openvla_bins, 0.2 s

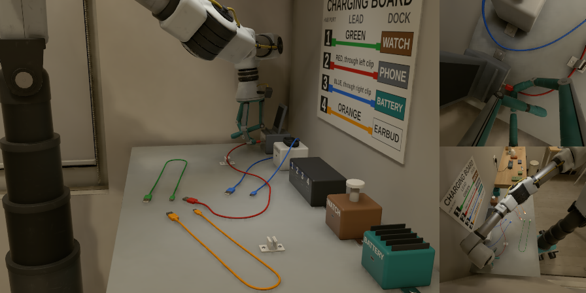R 106 9 1298, 12 97 22, -99 13 -6, 39, tips 0 63 146, 7 4 170, -4 4 170. Base. Camera 362, 0 -96 -27

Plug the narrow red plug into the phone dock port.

128 128 128 128 128 128 61 128 128 128 128 128 128 128 128 128 128 128 128
